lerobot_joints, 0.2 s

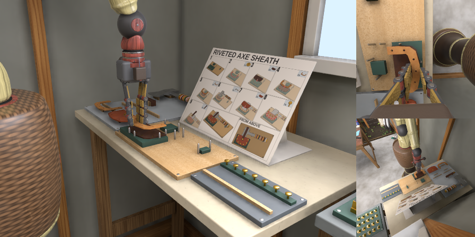R joints 7 6 39 113 1 21 86, 435 -50 65, 0 1 -100, -100 7 0, 22. Torso joints 284. Base. Camera -28 -859 371, 58 75 -32, 79 -61 0
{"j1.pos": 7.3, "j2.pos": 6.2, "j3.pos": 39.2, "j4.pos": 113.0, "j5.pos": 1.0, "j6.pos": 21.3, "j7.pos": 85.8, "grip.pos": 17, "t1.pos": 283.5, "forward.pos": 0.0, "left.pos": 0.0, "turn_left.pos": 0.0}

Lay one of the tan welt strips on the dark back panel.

{"j1.pos": 7.3, "j2.pos": 6.5, "j3.pos": 39.5, "j4.pos": 113.0, "j5.pos": 0.2, "j6.pos": 20.6, "j7.pos": 86.4, "grip.pos": 11, "t1.pos": 283.6, "forward.pos": 0.0, "left.pos": 0.0, "turn_left.pos": 0.0}
